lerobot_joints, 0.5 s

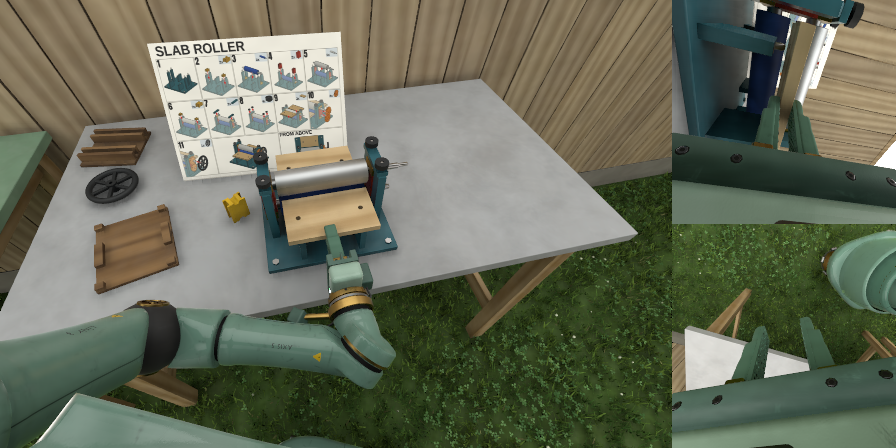R joints 80 94 -50 126 -126 135 107, 318 -422 301, 2 0 -100, -84 54 -1, 36. L joints 38 14 -85 98 -6 -138 55, 464 92 98, 91 42 0, 0 0 100, 11. Torso joints 322. Base. Head 12 52. Camera 145 15 551, 60 13 -79, 21 -98 0
{"right_j1.pos": 79.6, "right_j2.pos": 94.1, "right_j3.pos": -50.0, "right_j4.pos": 126.2, "right_j5.pos": -126.1, "right_j6.pos": 134.6, "right_j7.pos": 107.1, "right_grip.pos": 33, "left_j1.pos": 37.8, "left_j2.pos": 13.8, "left_j3.pos": -85.2, "left_j4.pos": 98.1, "left_j5.pos": -5.8, "left_j6.pos": -137.8, "left_j7.pos": 55.0, "left_grip.pos": 10, "t1.pos": 322.3, "forward.pos": 0.0, "left.pos": 0.0, "turn_left.pos": 0.0, "pan.pos": 11.9, "tilt.pos": 52.1}

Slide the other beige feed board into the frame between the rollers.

{"right_j1.pos": 79.6, "right_j2.pos": 94.1, "right_j3.pos": -50.0, "right_j4.pos": 126.2, "right_j5.pos": -126.1, "right_j6.pos": 134.7, "right_j7.pos": 107.1, "right_grip.pos": 33, "left_j1.pos": 37.4, "left_j2.pos": 13.4, "left_j3.pos": -85.7, "left_j4.pos": 95.5, "left_j5.pos": -6.6, "left_j6.pos": -136.5, "left_j7.pos": 56.2, "left_grip.pos": 0, "t1.pos": 322.3, "forward.pos": -0.1, "left.pos": -0.1, "turn_left.pos": 0.0, "pan.pos": 11.9, "tilt.pos": 52.1}
